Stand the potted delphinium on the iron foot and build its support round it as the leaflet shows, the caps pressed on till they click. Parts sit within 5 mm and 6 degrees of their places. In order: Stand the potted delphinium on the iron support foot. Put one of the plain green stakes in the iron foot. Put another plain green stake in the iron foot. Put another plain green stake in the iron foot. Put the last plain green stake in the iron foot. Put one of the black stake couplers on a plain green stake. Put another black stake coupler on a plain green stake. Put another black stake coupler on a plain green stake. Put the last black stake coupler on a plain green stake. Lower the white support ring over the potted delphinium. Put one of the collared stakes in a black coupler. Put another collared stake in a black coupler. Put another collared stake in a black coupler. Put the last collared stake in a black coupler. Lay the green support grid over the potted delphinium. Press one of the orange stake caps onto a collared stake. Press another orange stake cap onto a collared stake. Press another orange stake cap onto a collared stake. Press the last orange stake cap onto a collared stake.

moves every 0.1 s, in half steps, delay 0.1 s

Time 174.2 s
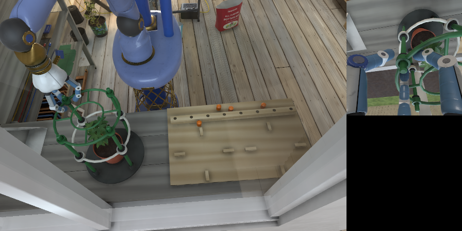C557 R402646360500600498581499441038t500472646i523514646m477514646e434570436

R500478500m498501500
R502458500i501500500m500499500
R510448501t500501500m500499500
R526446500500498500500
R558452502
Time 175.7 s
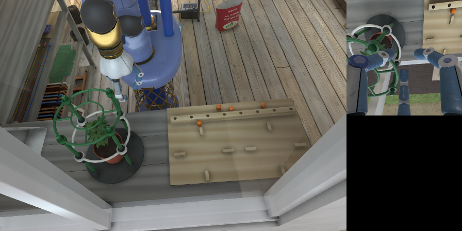C557 R457640362500600499584500446040t500472647i524514646m476513647e445567442

R580564505
R579570507500496498500
R575572511
R571578513500496498500
R567580514
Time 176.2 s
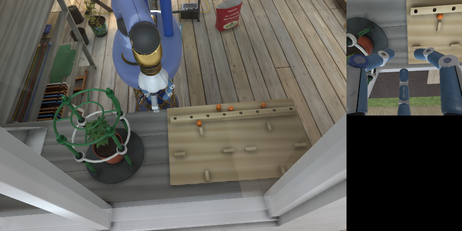C557 R478660364500600500586500449040t500472647i524514646m476513647e449569435

R563580514500496500500
R561584516
R561584518500496498500
R561584516
R561584516498496498500
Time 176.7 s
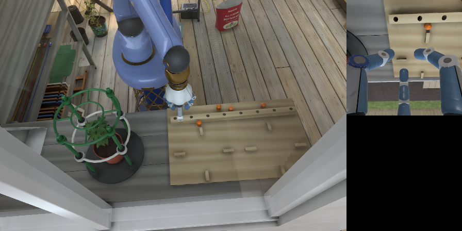C557 R495682369500600500588500452040t500472647i524514646m476513647e457575424

R561584516
R559582516500498500500
R555578514500498498500
R539566510500498498500
R520550507
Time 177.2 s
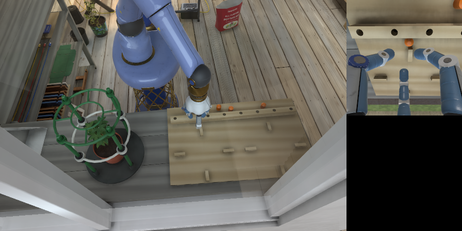C557 R510704373500600500589501454040t500472647i524514646m476513647e468584414

R506528504
R500510500
hold
hold
R500510500t500503500i498499500m503499500
